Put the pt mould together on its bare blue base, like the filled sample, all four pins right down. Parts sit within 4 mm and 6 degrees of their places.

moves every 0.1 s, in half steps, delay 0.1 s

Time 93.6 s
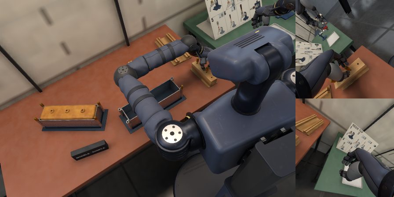C556 R606683462500600500462500593021t515529624i521565625m504565625r487565622l473567609e676660393 L545715434500600500407500462015t516468624i524439626m506438625r490460566l479461559e453663387

Lt499496500i500506500m500505500
Lt499495500i500506500m500506500
Lt499500500i500502500m500506500
Lt501496499i499503499m500502499
Lt502489496i498505497m500504497r500500498l500499499
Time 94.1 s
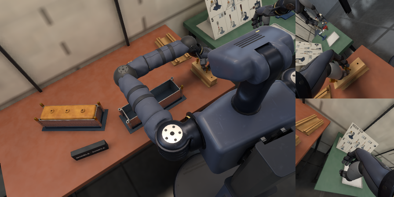C556 R606684462500600500462500593021t515529624i521565625m504565625r487565622l473567609e676660393 L545715434500600500407500462006t515466625i524445626m506444626r490460566l479461559e453663387

Lt502482494i498507497m500505496r500500497l501500497
L500496500t501486495i499506498m500505497
L500480500t501488496r500500497l501500497
L500458500r500500497
L498432499i498507497m499506497l500500498
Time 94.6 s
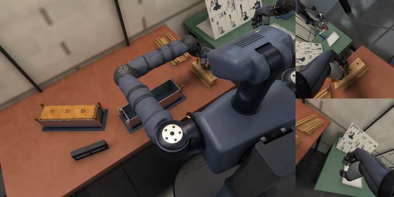C556 R606684462500600500462500593021t515529624i521565625m504565625r487565622l473567609e676660393 L545711434500600500407500462004t515463624i525445626m507443625r490460562l479461556e453661387

L498410499t501488496r500500497l500500498
L492398498l500500498
L480400495t501487496m500506497r500499497l500499498
L447424487l500499498e466460472
L415454478t501486495m500507497
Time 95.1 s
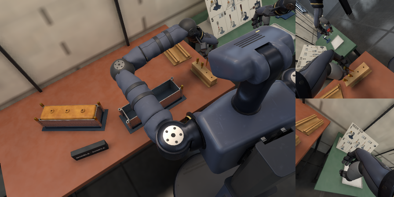C556 R606684462500600500462500593021t515529624i521565625m504565625r487565622l473567609e676660393 L540686432500600500407500462003t515463624i524446625m506443625r490459558l479460552e450650383

L397478477t502484494i498508497m499508496r499499499l500499499
L392492477r499499499l500499499
L393502475
L398510475r500499499l500499499e438516432
L406526478
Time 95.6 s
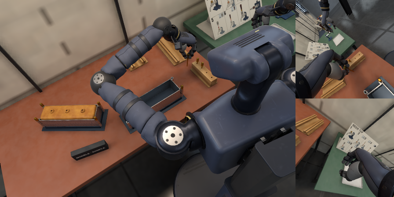C556 R606684462500600500462500593021t515529624i521565625m504565625r487565622l473567609e676660392 L511684425501600500407501462002t515462624i524446625m505444625r490458557l478459551e431653366

L421540480499500502500
L449544488
L477536495
L494522499
hold
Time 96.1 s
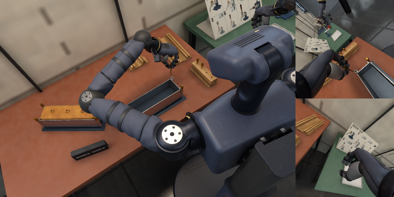C556 R606683462500600500462500593021t515529624i521565625m504565625r487565622l473567609e676660392 L499693422500600500407500462002t515462624i524446625m505444625r490458556l478458551e425659357

hold
hold
hold
hold
hold
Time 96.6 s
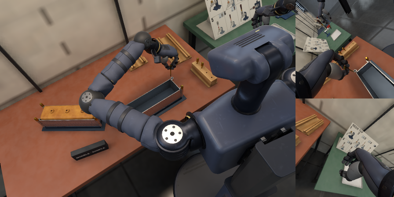C556 R606684462500600500462500593021t515529624i521565625m504565625r487565622l473567609e676660392 L499694422500600500407500462002t515462624i524446625m505444625r490458556l478458551e425659357

L501506498503500495500t501486495r500499500
L501512498505500489500
L499516497503500490500
L498518499
L498524499
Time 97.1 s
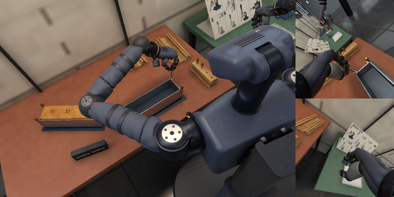C556 R606683462500600500462500593021t515529624i521565625m504565625r487565622l473567609e676660392 L499697422505600502408506462002t515462624i524447625m505444625r490457556l478458551e424663355

L498530499
L498534499
L498534499e499510497
L498534499e499508497
L498534499e497512493
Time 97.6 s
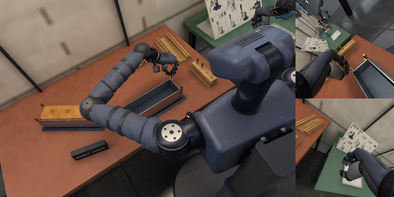C556 R606683462500600500462500593021t515529624i521565625m504565625r487565622l473567609e676660392 L499707422505600502408506462002t515462624i524447625m505444625r490457556l478458551e423667354

L499534497
L501528498
L500516500
hold
hold
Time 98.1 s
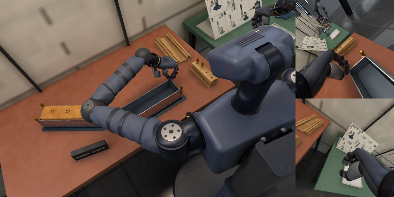C556 R606683462500600500462500593021t515529624i521565625m504565625r487565622l473567609e676660392 L499712422505600502408506462002t515462624i524447625m505444625r490457556l478458551e423669353

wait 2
Lt500493498i499504499m500504498
Lt499500500i500501500m500501500
L500500500t500502500i500499500m500499500
Lt500503500i500497500m500497500
Lt500503500i500496500m500496500
Lt500508500i500488500m500492500r500501502l500501501
Li499488500m500492500r500500504l501503503
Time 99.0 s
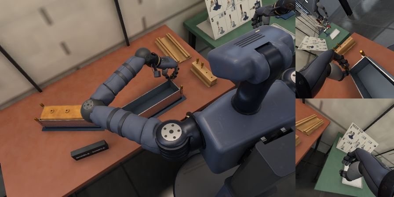C556 R606684462500600500462500593021t515529624i521565625m504565625r487565622l473567609e676660392 L499712422505600502408506462012t515467624i525441626m505438625r490457556l478458551e423669353

Lt500507500i499492500m501494500r500501504l500501504
Lt500505500m501498500r500502507l500501503
Lt500504500l500501506
hold
Lr500500502
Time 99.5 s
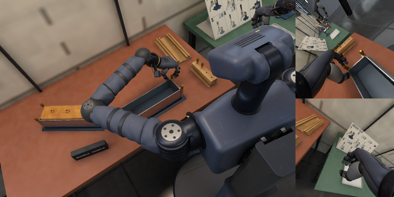C556 R606683462500600500462500593021t515529624i521565625m504565625r487565622l473567609e676660392 L499712422505600502408506462027t515475624i524433625m506433625r490460565l478461558e423669353

L500492500t501500501
L500478500r500500501
L506460506t500498500
L519444514
L541446529499500502500
